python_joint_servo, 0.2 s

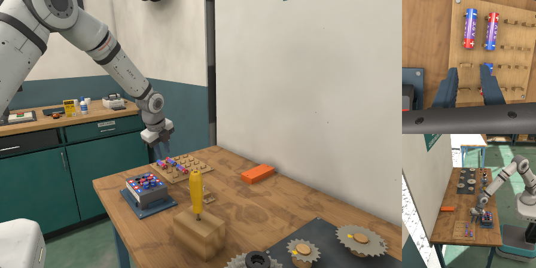R joints -39 37 99 15 25 -86, 541 413 100, 21 30 -93, 89 33 30, 28. Torso joints 494. Camera 319 -433 446, 39 87 -31, 91 -42 -3
arm.servo_j([-0.672, 0.638, 1.722, 0.258, 0.436, -1.499])
arm.gripper.move(0.028)
torso.move(0.494)

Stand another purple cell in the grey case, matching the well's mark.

arm.servo_j([-0.586, 0.778, 1.531, 0.701, 0.671, -1.779])
